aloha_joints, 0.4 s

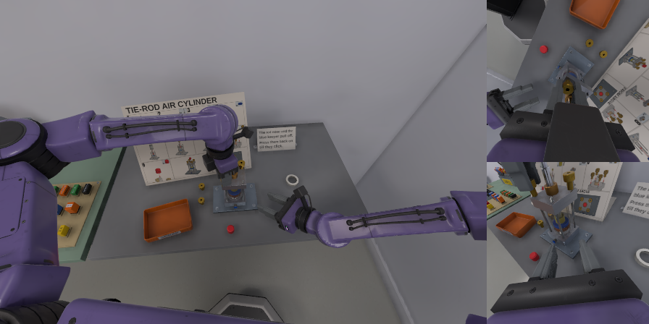R joints 103 45 37 129 -47 34 114, 431 -35 98, 51 73 -45, 83 -56 1, 44. L joints 99 38 80 109 -53 -101 -134, 456 99 179, 0 1 -100, 82 57 0, 22. Torso joints 821. Base. Head 6 51. Camera 126 8 680, 62 6 -78, 10 -99 0
[1.732, 0.659, 1.400, 1.897, -0.927, -1.769, -2.333, 0.23, 1.801, 0.784, 0.643, 2.246, -0.821, 0.597, 1.991, 0.47, 0.821, 0.000, 0.000, 0.000, 0.102, 0.898]

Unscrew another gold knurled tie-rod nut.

[1.896, 0.626, 1.222, 1.901, -0.889, -1.611, -1.368, 0.00, 1.802, 0.784, 0.642, 2.247, -0.821, 0.597, 1.991, 0.47, 0.821, 0.000, 0.000, 0.000, 0.102, 0.898]
